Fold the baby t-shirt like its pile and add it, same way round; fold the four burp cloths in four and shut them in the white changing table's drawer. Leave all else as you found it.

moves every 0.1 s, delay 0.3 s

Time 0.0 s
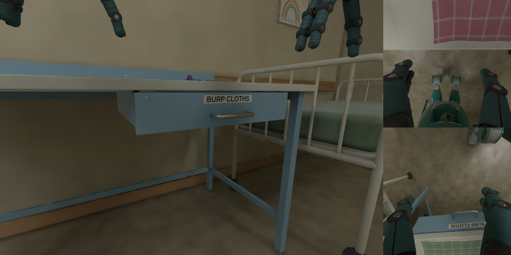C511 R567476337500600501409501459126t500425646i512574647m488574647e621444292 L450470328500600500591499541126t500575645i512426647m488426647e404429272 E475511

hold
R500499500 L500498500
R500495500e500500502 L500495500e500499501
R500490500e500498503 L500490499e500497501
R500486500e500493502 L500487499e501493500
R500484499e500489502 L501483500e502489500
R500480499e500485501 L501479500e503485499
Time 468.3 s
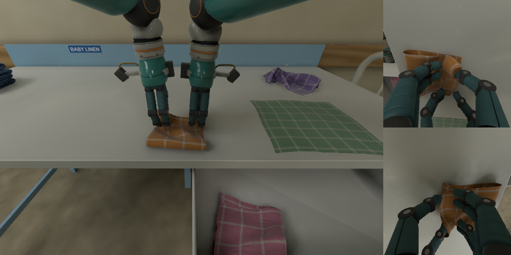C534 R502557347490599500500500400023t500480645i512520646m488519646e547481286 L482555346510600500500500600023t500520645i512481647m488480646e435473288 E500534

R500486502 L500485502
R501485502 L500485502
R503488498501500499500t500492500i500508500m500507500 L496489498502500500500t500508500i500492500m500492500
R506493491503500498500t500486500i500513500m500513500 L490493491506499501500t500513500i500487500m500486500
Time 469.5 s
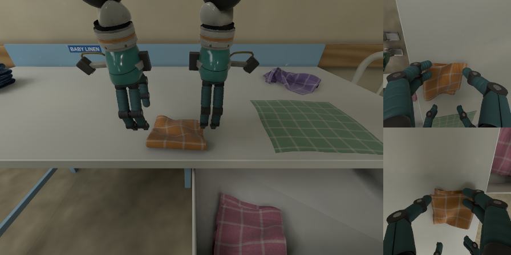C534 R508548338494599512500512401060t500461645i512538647m488538646e568470288 L471547336505597522499478598059t500539645i512462647m488462647e416457285 E500534

R511497482505501498500 L481497481510499502500
R510497483505500498500 L482498482510500502500
R509496485505500498500e511489497 L484498483510500502500
R509497486505500498500 L485498484510499502500
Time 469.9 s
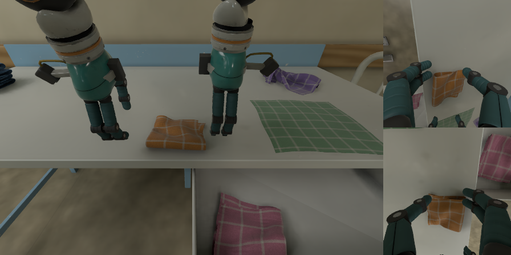C534 R513546330497598520499520402060t500461645i512538647m488538646e578466287 L462545327503593537500463593060t500539645i512462647m488462647e405451280 E500534

R506498490504500498500 L489499489508499501500
R503499495502500499500 L495500495
hold
hold
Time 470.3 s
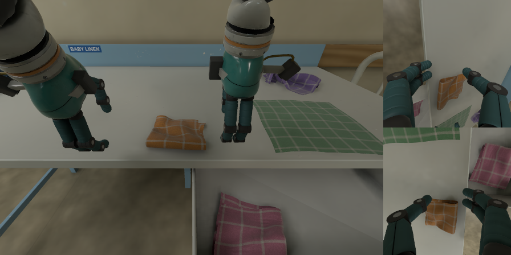C534 R517545324499596528500528404060t500461645i512538647m488538646e584462285 L456544320500586551500449586060t500539645i512462647m488462647e397452275 E500534

hold
R492501498503501500500i500501500m500501500 L495497501499500500500t500495500i500505500m500505500e499493498
R485502496507502499500t500499500 L490495501498500500500
R482503494508503499500 L486494502497500500500t500495500i500505500m500505500
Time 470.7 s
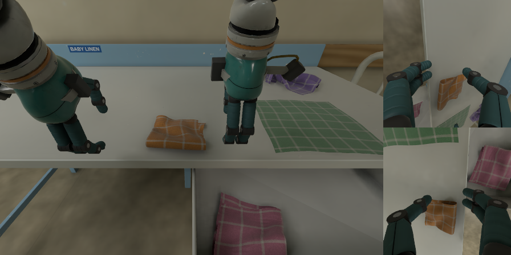C534 R518544323500596529500529404060t500461645i512538647m488538646e584461285 L455544319500585552500448585060t500539645i512462647m488462647e395452274 E500534

R481503493508503500500t500498500i500502500m500502500 L485494501497500500500t500495500i500505500m500505500
R480503494508502500500 L484493502497500500500t500495500i500505500m500505500
R480504494508502499500m500502500 L485494502497500500500t500499500i500501500m500501500
R480504495509502499500 L485494502498500500500t500495499i500504499m500504499
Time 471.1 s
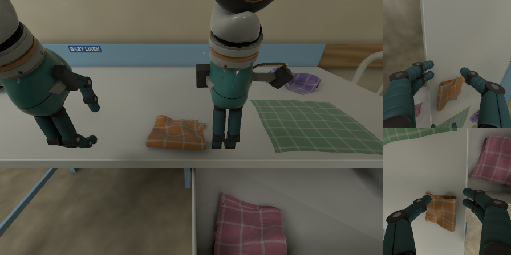C534 R511545321502593538497538407061t500460645i512538647m488538646e580462286 L450542320500587549500451587050t500534645i512467647m488467647e393449272 E500534

R479504495509503500500t500499500i500501500 L486494502498500500500t500498500i500502500m500502500
R480504496508503500500m500501500e474506502 L487494502497500500500t500494499i500505499m500505499e495491492
R481506498508502499500i500501500 L489495501497500500500t500499500i500501500m500501500e497491494
R479510500507502499500 L494497500t500501500
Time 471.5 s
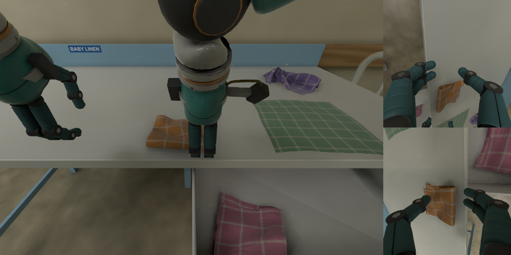C534 R503547319504587549494549413064t500459645i512540646m488540646e571465288 L444540320500589546500454589041t500529645i512471646m488471646e389446267 E500534

R478516501506503499500 L498500500i500499501
R481518502507503499500 Lt500502501
R485521501507502499500 Li500499500
R492521500
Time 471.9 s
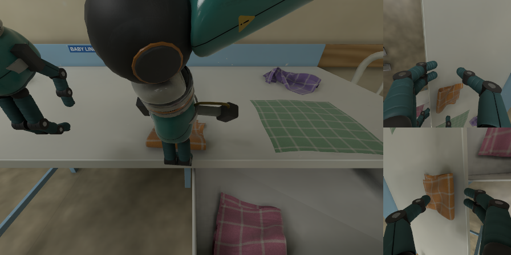C534 R494550318507582558491558419065t500458645i512540646m488541646e559470289 L440538321500590543500457590038t500528645i512473646m488473646e387443265 E500534

R497518501
R499517501
R499516501
R500516501
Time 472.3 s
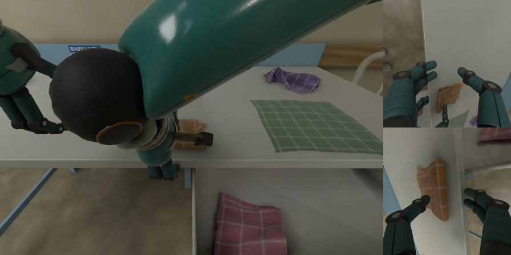C534 R488559319510577563489564424065t500458645i512541646m488541646e549478287 L440538321500590543500457590040t500529646i512472646m488473646e387443265 E500534

R500513501
R500508500
hold
hold
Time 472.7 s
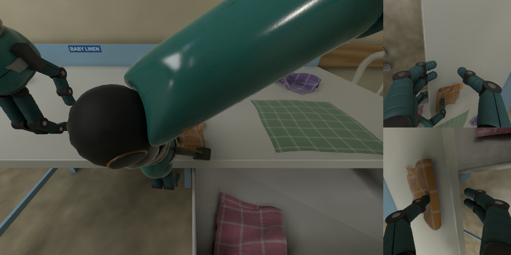C534 R488566319509577563489564424066t500458645i512541646m488541646e548483286 L440538321500590543500457590040t500529646i512472646m488473646e387443265 E500534

hold
Rt500503500
Rt500504500
R500501499t500503500i500498500m500498500
R500501496500499500500t500507500i500495500m500495500
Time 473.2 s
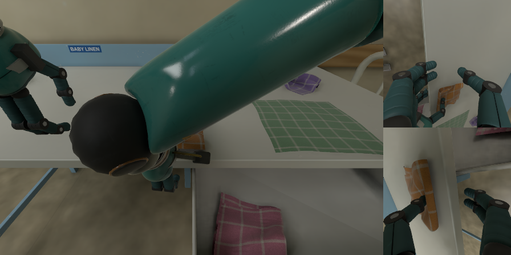C534 R488567319509577564489564424068t500455645i512541646m488541646e547484286 L440538321500590543500457590040t500529646i512472646m488473646e387443265 E500534

R500501493t500502500i500499500m500499500e499497500
R500500490500499500500t500507500i500497500m500497500
R499500489500498500500t500502500i500499500m500499500
R499500490t500506500i500496500m500496500
R500500490500499500500i500497500
